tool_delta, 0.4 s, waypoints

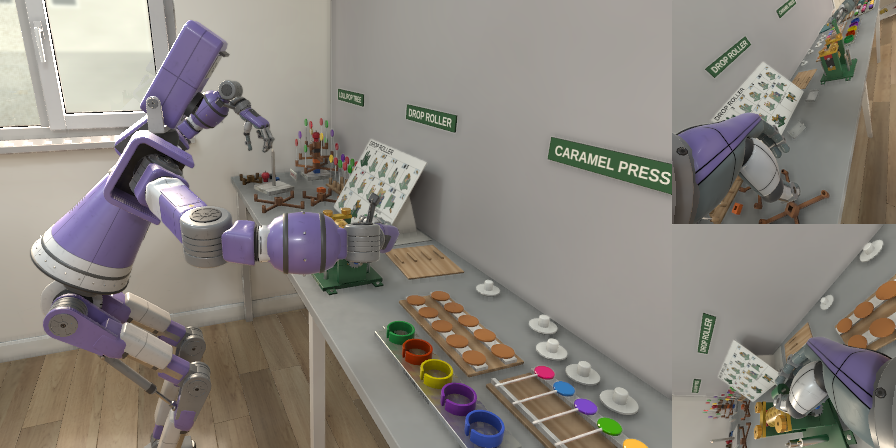R 80 379 1042, -34 1 94, 84 45 30, 13, tips 14 33 124, 23 59 125, 5 62 126, -10 43 56. L -280 341 1700, 0 100 1, -94 0 34, 46, tips 15 -16 125, 24 -77 125, 6 -78 125, -10 -40 66. Base. Camera 592, 0 35 94, 100 -1 0

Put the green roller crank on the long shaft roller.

R409546500500500500487t501527489i498486495m500483492r500499501 L500500500500500500501t500500500i500500500m500500500r500500500 B500500500
